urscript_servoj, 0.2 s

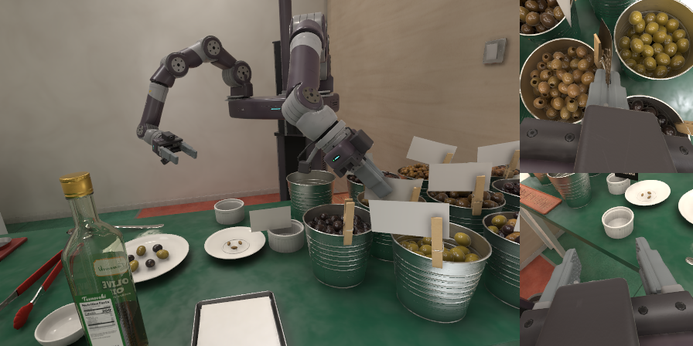R joints 17 51 48 57 -112 -78 24, 467 -100 168, 2 94 -34, 100 -3 -1, 68. L joints 24 73 1 59 124 -56 -75, 507 555 173, -20 66 -73, 98 10 -17, 4. Torso joints 765. Camera 1052 690 376, -75 -60 -29, -61 79 -7
servoj([0.2956, 0.8964, 0.8333, 0.9910, -1.9573, -1.3616, 0.4252]) # right
rq_move(71) # right
servoj([0.4206, 1.2686, 0.0202, 1.0328, 2.1726, -0.9741, -1.3146]) # left
rq_move(244) # left
set_torso([0.765])

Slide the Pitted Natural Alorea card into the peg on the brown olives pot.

rq_move(250) # left
